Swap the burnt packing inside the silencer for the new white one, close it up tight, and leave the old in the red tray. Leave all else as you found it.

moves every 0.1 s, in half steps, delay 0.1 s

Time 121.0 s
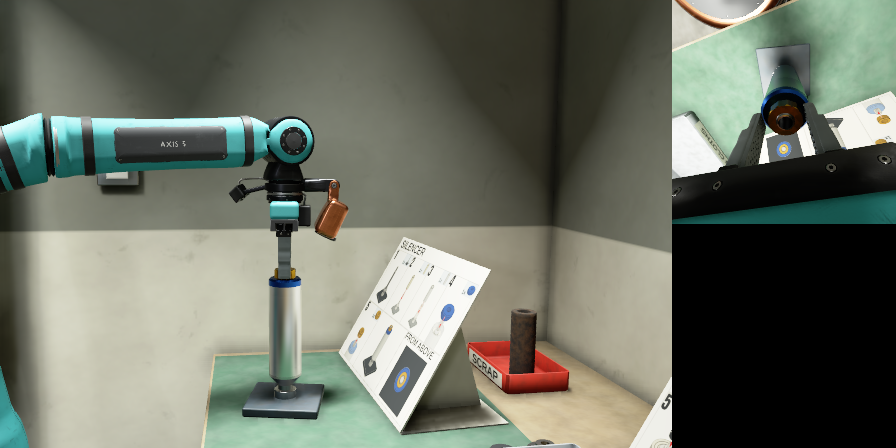C506 R479553522499600500484500599045

R498498499501372498500
R496498498501374498500
R497498498501374498500
R499498498500372500500
R500498500500372500500
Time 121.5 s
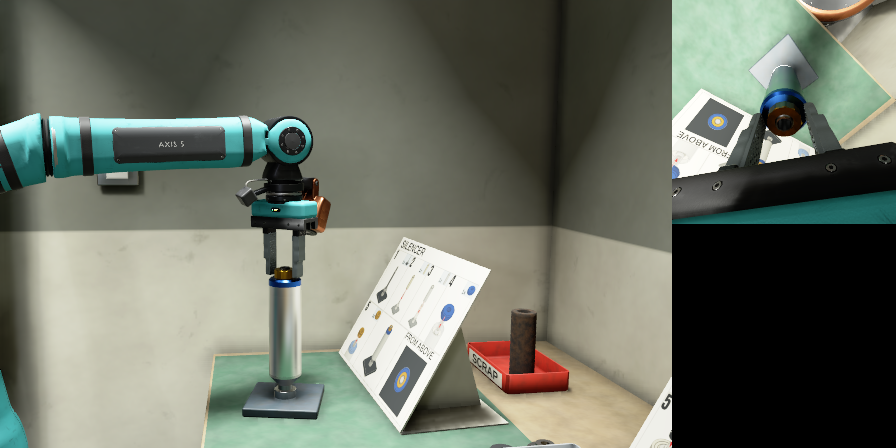C506 R479553522500600500409500541045

R498498501500372500500
R498498500500374500500
R498498498500380500500
R498498499500416500500
R498498499
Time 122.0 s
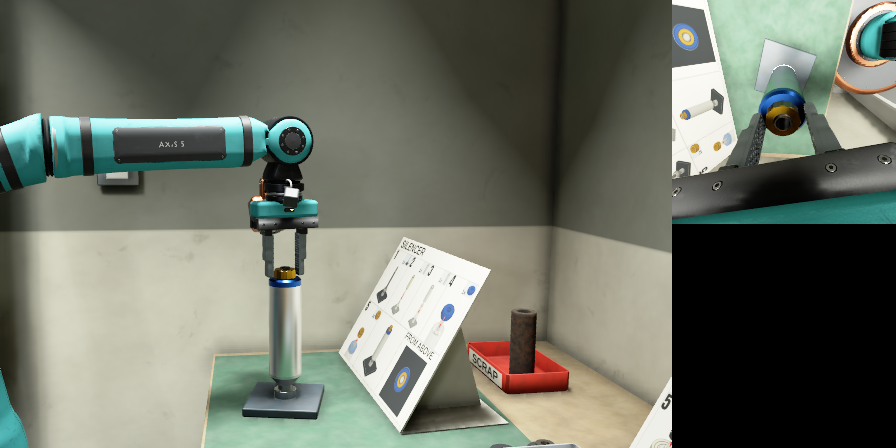C506 R479553522500600500414500449045

R497498501500490500500
R498498499500500500460
R498498499500500500460
R498498499500500500463
hold
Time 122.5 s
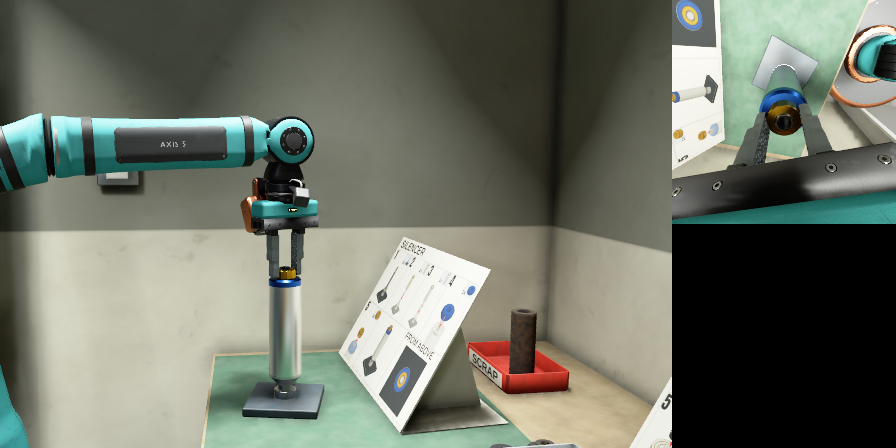C506 R479553522500600500420500440035

R497498498500508500500
R497498498500544500500
R497498498500586500500
R497498498500618500500
R496498498500630500500
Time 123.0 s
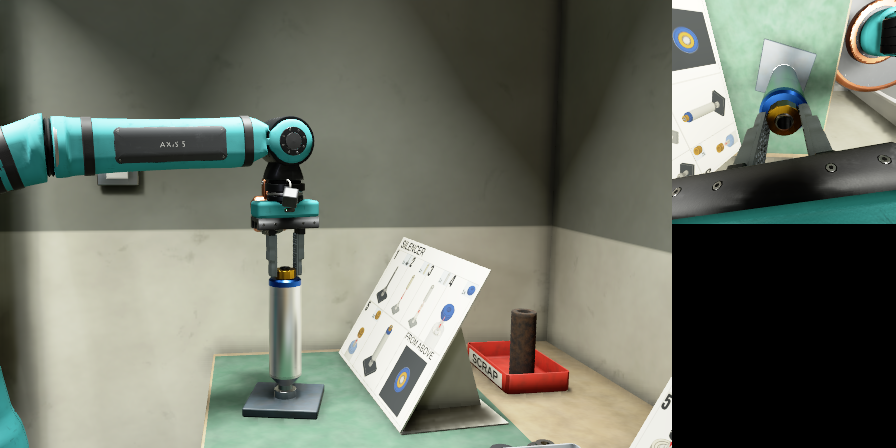C506 R479553522500600500405500468034

R497498497500632502500
R496498498500630502500
R497498496500630502500
R497498497501630502500
R498498497501630502500
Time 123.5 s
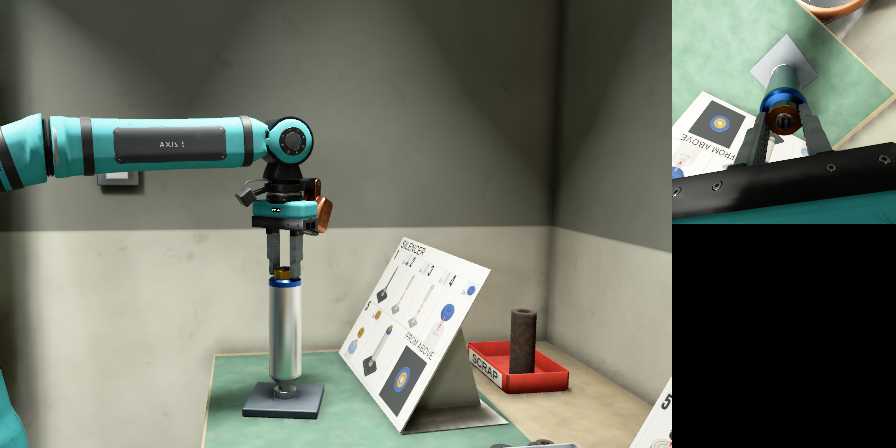C506 R479553522500600500421500561034

R497498497501630501500
R497498498502630501500
R497498497500632500500
R498498498500632502500
R498498496500632502500
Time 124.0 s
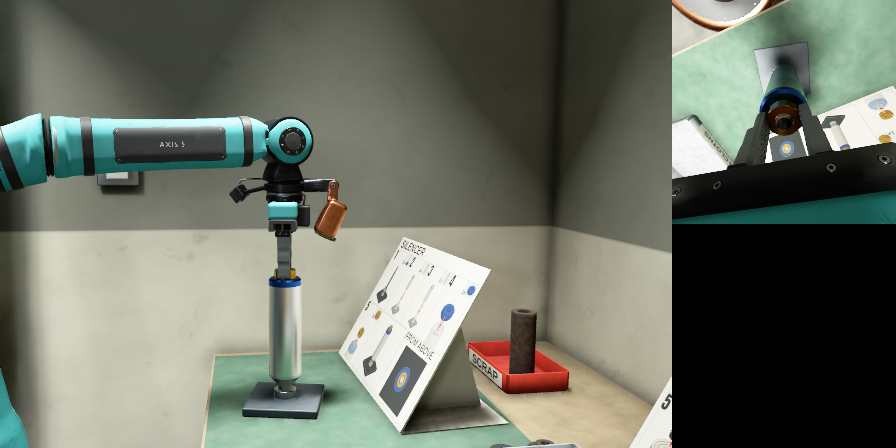C506 R479553522500600500508500600034

R497498496500630502500
R499498496500626500500
R498498497500608500500
R497498494500588500500
R498498496500574500500
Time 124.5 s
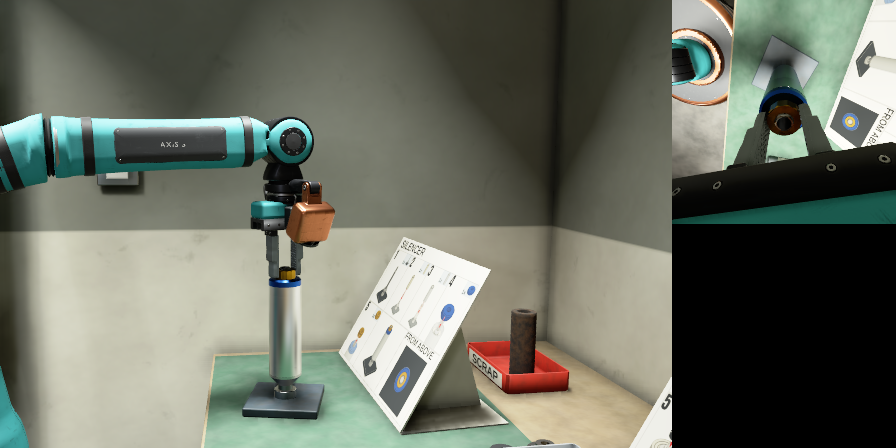C506 R479553523500600500584500555034

R498498496500566500500
R497498497500550500500
hold
hold
hold
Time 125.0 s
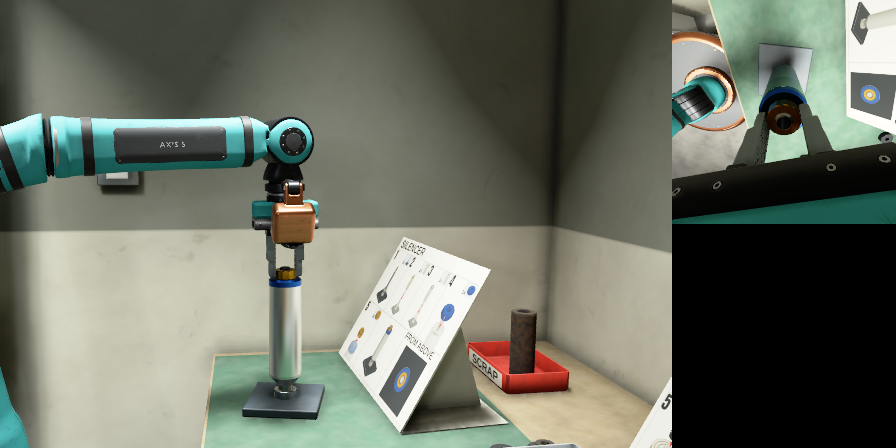C506 R479553522500600500597500524035

R497498497500508502525
hold
hold
hold
R498494500500502500512
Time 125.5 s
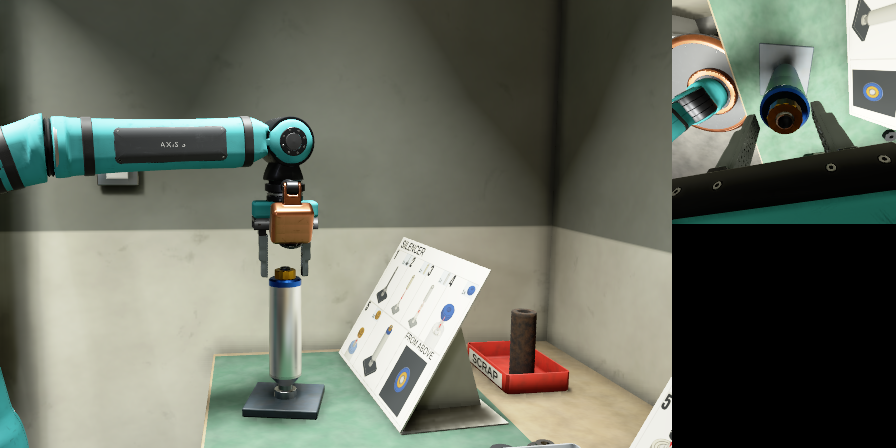C506 R479553522499600500598501522060

R498470500
R498440500500500498518
R498408498
R498394498500500500510
R498400498
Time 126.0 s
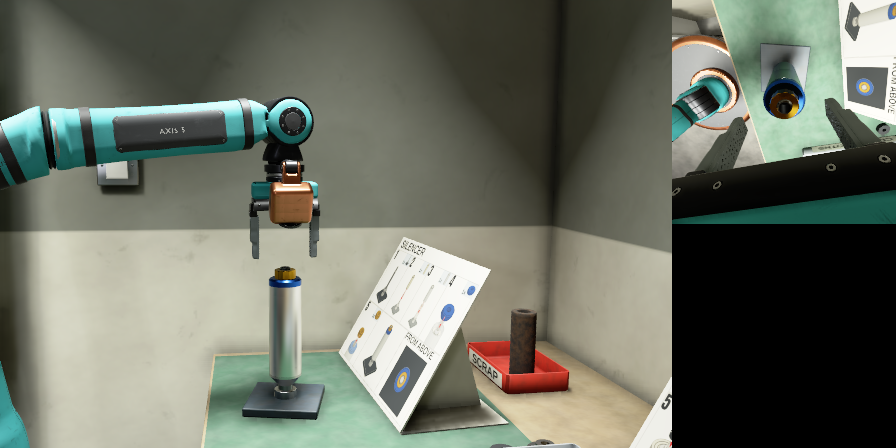C506 R479542522500600500598500521099

R498420500
R496450499
hold
hold
R498498500
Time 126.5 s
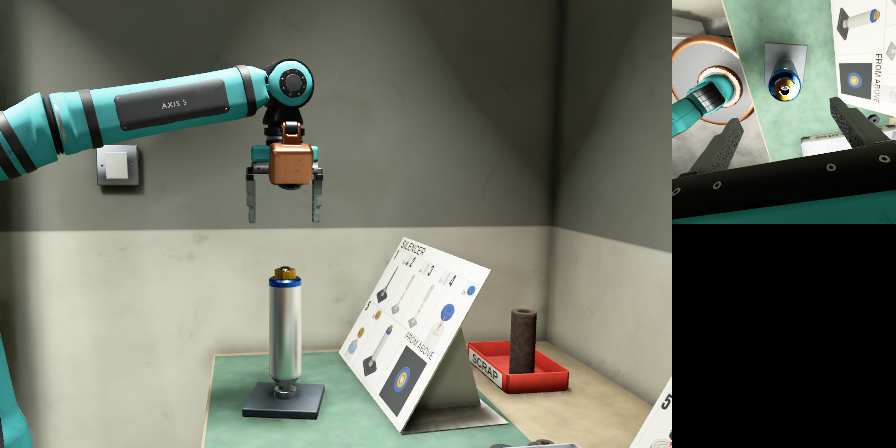C506 R479529522500600500598500521100

hold
hold
hold
hold
hold
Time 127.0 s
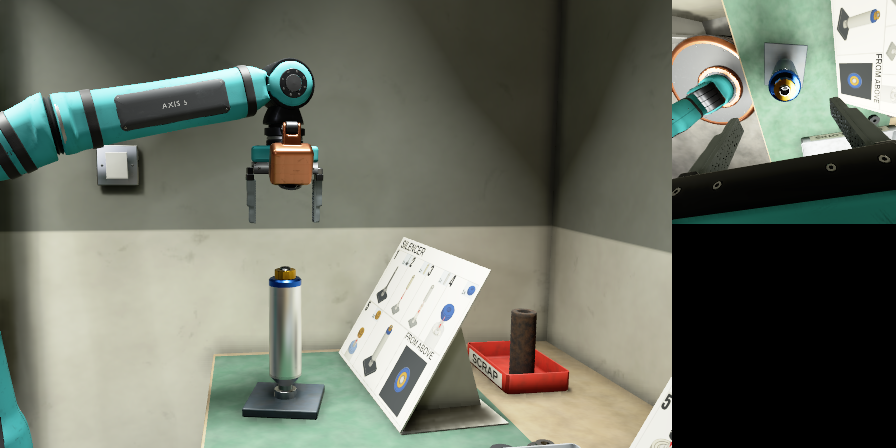C506 R479529522499600500598501521100

hold
hold
hold
hold
hold
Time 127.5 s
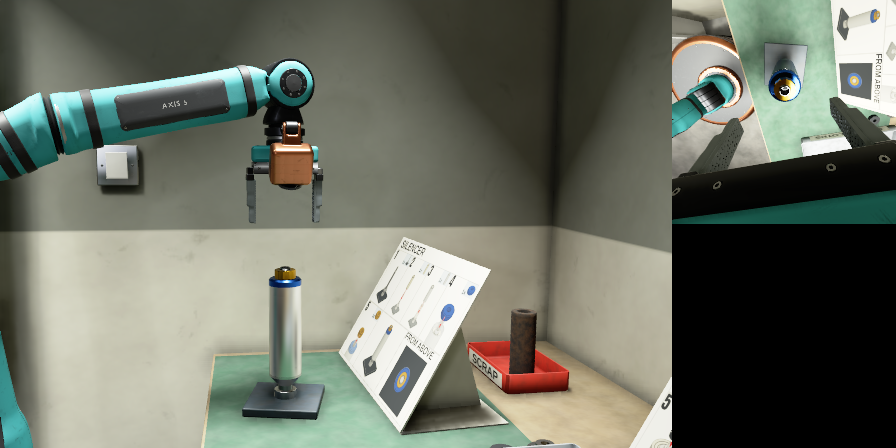C506 R479529522499600500598501521100

done
